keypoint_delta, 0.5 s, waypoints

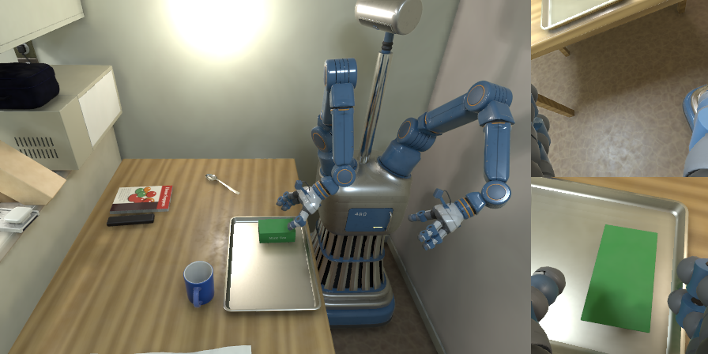R 92 733 878, -77 62 -17, -21 0 98, 82, tips 0 -53 116, 15 52 117, -15 52 117. L 479 695 776, -81 58 -1, 15 22 96, 115, tips 0 72 116, 15 -71 117, -15 -71 117. Camera 833, 1 56 83, 100 -2 0

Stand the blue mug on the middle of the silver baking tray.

R423473477537501487519509397t500521500i500479500m500479500 L500500500
